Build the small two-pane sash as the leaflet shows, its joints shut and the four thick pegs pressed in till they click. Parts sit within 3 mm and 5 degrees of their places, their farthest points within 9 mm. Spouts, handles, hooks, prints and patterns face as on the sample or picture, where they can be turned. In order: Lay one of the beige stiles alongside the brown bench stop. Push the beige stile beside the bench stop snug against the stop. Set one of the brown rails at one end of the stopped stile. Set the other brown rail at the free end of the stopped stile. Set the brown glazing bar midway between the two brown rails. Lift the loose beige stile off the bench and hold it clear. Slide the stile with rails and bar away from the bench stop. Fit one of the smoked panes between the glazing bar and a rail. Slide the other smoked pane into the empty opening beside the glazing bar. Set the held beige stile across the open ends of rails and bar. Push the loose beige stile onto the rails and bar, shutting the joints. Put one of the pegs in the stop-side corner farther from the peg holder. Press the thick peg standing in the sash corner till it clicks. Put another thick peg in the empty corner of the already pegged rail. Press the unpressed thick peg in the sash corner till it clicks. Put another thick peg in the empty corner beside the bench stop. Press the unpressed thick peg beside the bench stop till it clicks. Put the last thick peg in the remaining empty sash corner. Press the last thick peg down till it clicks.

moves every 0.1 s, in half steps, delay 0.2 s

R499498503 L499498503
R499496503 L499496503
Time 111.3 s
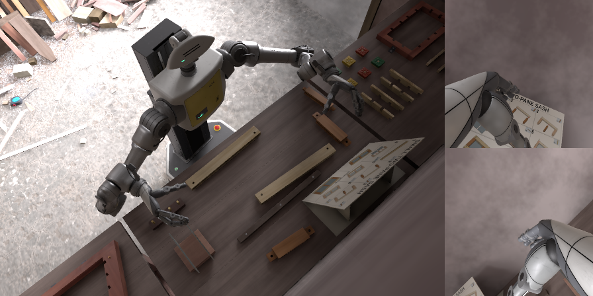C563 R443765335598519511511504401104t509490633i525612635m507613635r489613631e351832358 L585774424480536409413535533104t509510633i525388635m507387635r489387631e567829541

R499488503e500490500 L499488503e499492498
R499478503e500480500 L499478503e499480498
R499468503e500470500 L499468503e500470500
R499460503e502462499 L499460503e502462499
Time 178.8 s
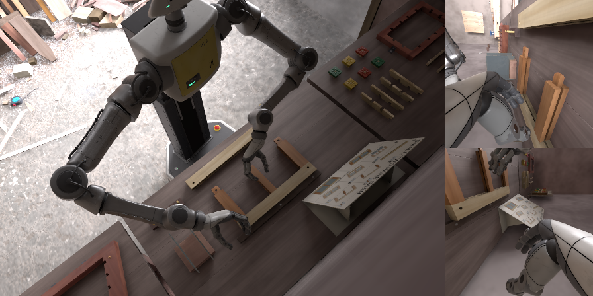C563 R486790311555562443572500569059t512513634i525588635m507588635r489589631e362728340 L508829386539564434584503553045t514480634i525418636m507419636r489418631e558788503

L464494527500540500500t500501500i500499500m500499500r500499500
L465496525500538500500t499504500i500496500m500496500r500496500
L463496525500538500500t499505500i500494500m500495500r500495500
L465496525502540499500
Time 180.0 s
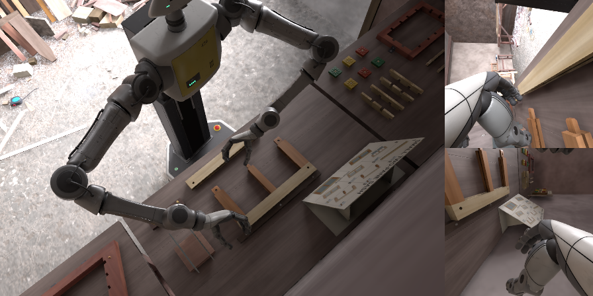C563 R486790311554562443572500569059t512513634i525588635m507588635r489589631e362728340 L484826400480563425597501475061t512487634i525410636m506411636r489410631e572755486

L464496523502540499500
L464496523500538500500
L463496521500538500500
L463496521501538497500
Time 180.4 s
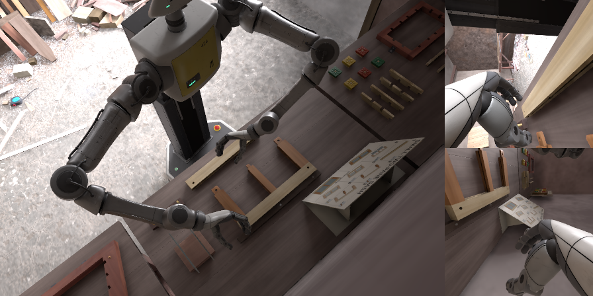C563 R485790311554562443572500569059t512513634i525588635m507588635r489589631e362728340 L475825404460564434586501449061t512487634i525410636m506411636r489410631e570745473

L467500519501536497500
L476514515502526499500
L483526512500518500500
L493532508
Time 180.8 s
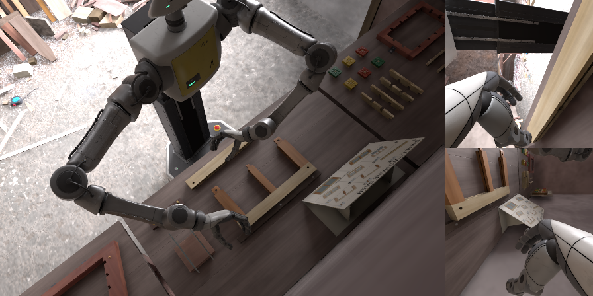C563 R485790311554562443572500569059t512513634i525588635m507588635r489589631e362728340 L468825409445564446570500429061t512487634i525410636m506411636r489410631e564738461

L497530503
L499518503
hold
hold
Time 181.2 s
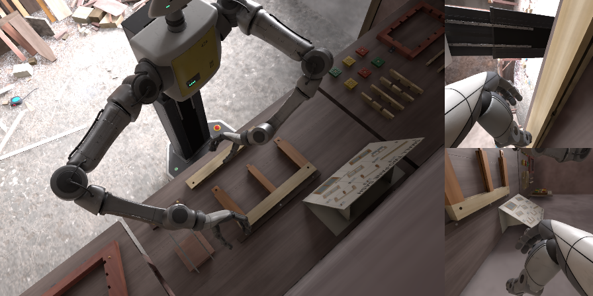C563 R486790311554562443572500569059t512513634i525588635m507588635r489589631e362728340 L466832410442564449566500425061t512487634i525410636m506411636r489410631e561742457

hold
L501510502
L501524502
L499536503
L499542503
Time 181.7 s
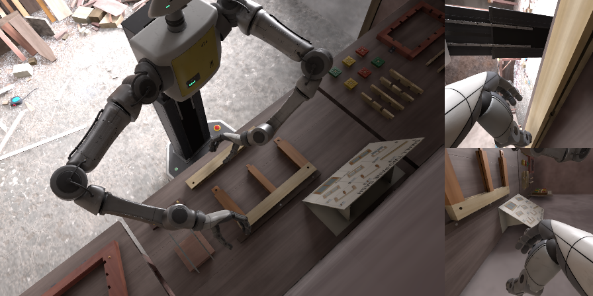C563 R485790311554562443572500569059t512513634i525588635m507588635r489589631e362728340 L466833409443564449566500425061t512487634i525410636m506411636r489410631e561744457

L500540504
L500530504
L501516502
hold
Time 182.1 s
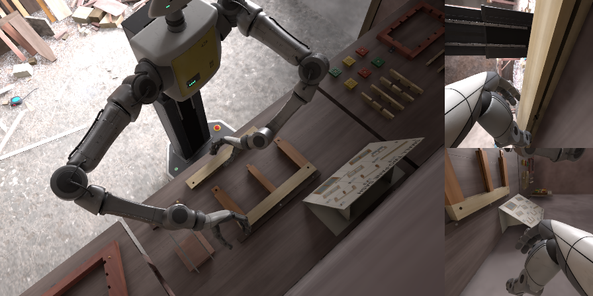C563 R486790311554562443572500569059t512513634i525588635m507588635r489589631e362728340 L466841410442564449566500425061t512487634i525410636m506411636r489410631e559750458

hold
Lt500497500i500501500m500502500r500502500
Lt501494500i500505500m500505500r500505500
Lm500505500
Lt501496500i500505500m500505500r500505500
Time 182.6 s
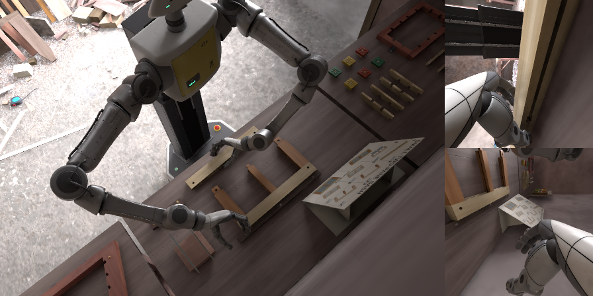C563 R485790311554562443572500569059t512513634i525588635m507588635r489589631e362728340 L466843409442564449566500425060t512487634i525410636m506411636r489410631e558752458

Lt501496500i500505500m500506500r500505500
Lt501496500i500506500m500506500r500505500
Lt501496500i500506500m500506500r500505500
Lt500500499i500506500m500500499r500505500
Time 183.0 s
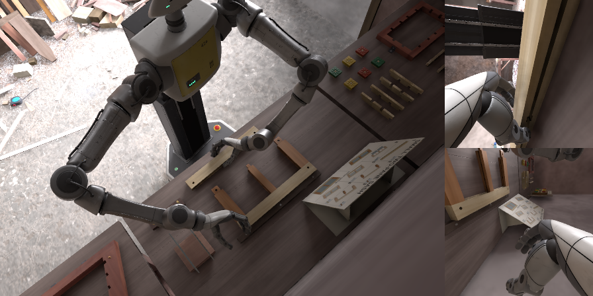C563 R485790311554562443572500569059t512513634i525588635m507588635r489589631e362728340 L466843409443564449566500425048t513481634i525417636m506418636r489417631e558752458

Lt501487498i500506499m500504499r500506500
Lt502474494i499512497m500507498r500504500
Lt504464489i498518495m500510497
Lt503466490m500511497
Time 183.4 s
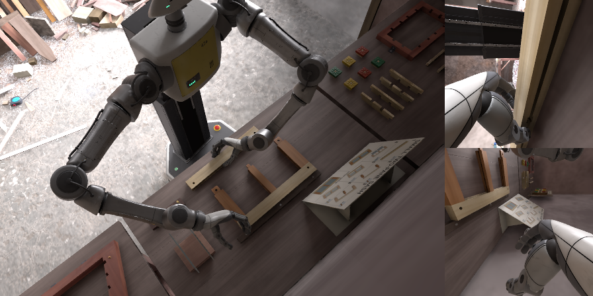C563 R485790311554562443572500569059t512513634i525588635m507588635r489589631e362728340 L466843409443564449566500425044t513481634i525421636m506420635r489423631e558752458

Lt503466490i498520495m500513497r500502500
Lt503467490
Lt503466489m500513496
L499496503t503466489
L499486503t503466489
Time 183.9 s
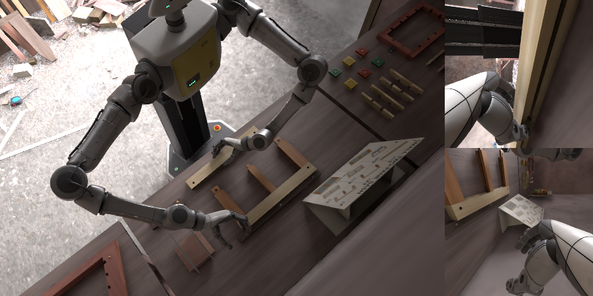C563 R486790311555562443572500569059t512513634i525588635m507588635r489589631e362728340 L466843409442564449566500425041t514478634i524421636m507420636r489427631e558752458

L500472504t503466489
L502448505t503467489
L508432507t503467489
L520434515500498500500t503467489i499521494
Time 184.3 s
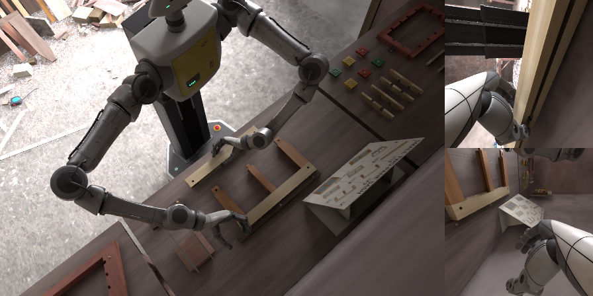C563 R486790311554562443572500569059t512513634i525588635m507588635r489589631e362728340 L466839410443564449566500425041t514477634i524420636m507420636r489427631e559750458

L537450523500494500500t503467489
L558466537500490500500t503467490
L578480551500488500500t503467490i498520495e547470575
L590486558500488500500t503466490e548468588
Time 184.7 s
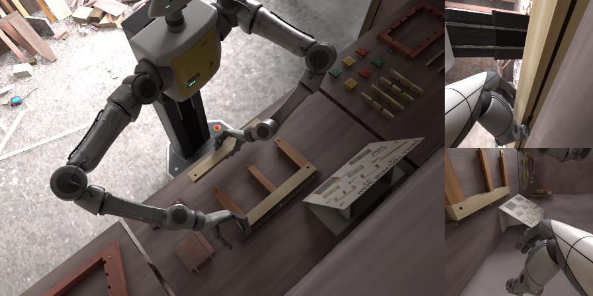C563 R485790311555562443572500569059t512513634i525588635m507588635r489589631e362728340 L472828413444564447569500427041t514477634i526421636m507420635r489427631e565740462

L593486559500486500500t503466490e543474595
L592486557500486500500t503466490e536474595
L591486560500486500500t503466489e530470596
L593488559500486500500t503466489
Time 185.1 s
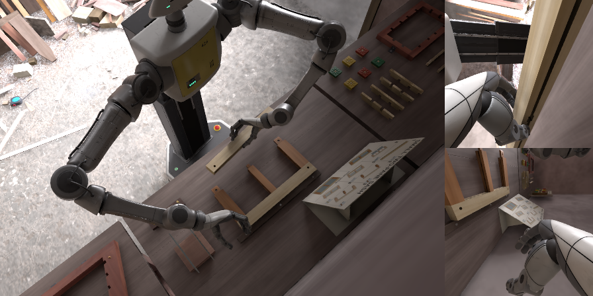C563 R486790311555562443572500569059t512513634i525588635m507588635r489589631e362728340 L490824424450564442575500434041t514478634i526421636m507420635r489427631e575734480

L593484559500486500500t503466489
L593486559502486499500t503466489
L592486557502486499500t503466489e507480598
L594486557500486500500t503466489e501484598
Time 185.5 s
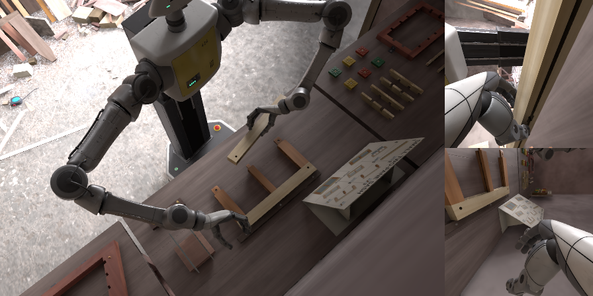C563 R486790311555562443572500569059t512513634i525588635m507588635r489589631e362728340 L510822436456564437582500442041t514477634i526421636m507420635r489427631e580728502

L594488558500486500500t503466489m499513496e495494601
L593488559500486500500t504466489
L592486557500486500500t504466489
L592486557500486500500t504466489
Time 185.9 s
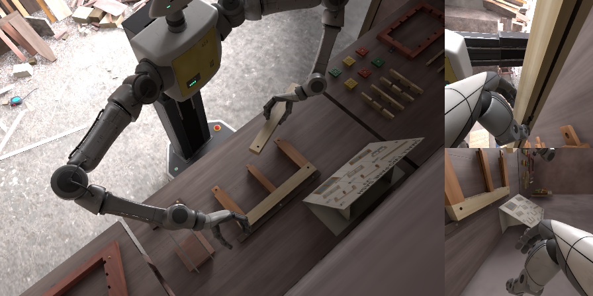C563 R486790311554562443572500569059t512513634i525588635m507588635r489589631e362728340 L529819447462564433587500451041t514477634i526421636m507420635r489427631e580724523

L591486556502486499500t504466489e484492566
L593486555501486497500t504466489e483494560
L594486557500486500500t504466489e485492549
L592486557500486500500t504466489e487488534
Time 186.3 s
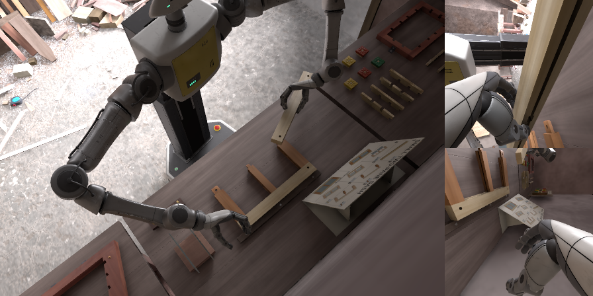C563 R486790311555562443572500569059t512513634i525588635m507588635r489589631e362728340 L549817459469564430592500460041t514477634i526421636m507420635r489427631e577721539

L591488556500486500500t504466489e489494529
L593486555501484497500t504466489e491496524
L591486556501484497500t504467489e494498516
L592486557500486500500t504466489e494498511
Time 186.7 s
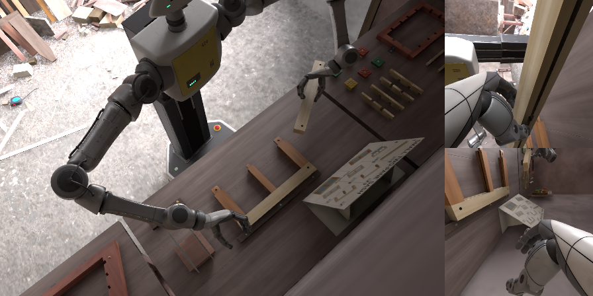C563 R486790311554562443572500569059t512513634i525588635m507588635r489589631e362728340 L569814471476564427595501469041t514477634i526421636m507420635r489427631e574719549

L590486554500486500500t504466489
L584486550502486499500t504467490
L573488544501488497500t504467490
L554490533499492498500t504467490
